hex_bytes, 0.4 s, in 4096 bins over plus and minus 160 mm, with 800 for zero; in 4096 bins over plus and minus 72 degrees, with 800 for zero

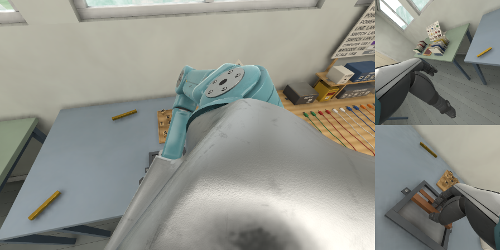R -92 627 280, 0 100 0, -18 0 98, 11, tips 16 33 124, 24 59 126, 7 60 125. L -468 306 -234, 0 100 0, 94 0 -34, 96, tips 15 12 123, 21 -106 124, 4 -106 125. Base. Head -70 51. Camera 686, 0 77 63, 100 0 0

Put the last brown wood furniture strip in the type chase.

7B87F78BA7EF80B817FFF7F17FE8018008008007FA7F27FC800800800800800800000800800800800800800800800800800800800800800
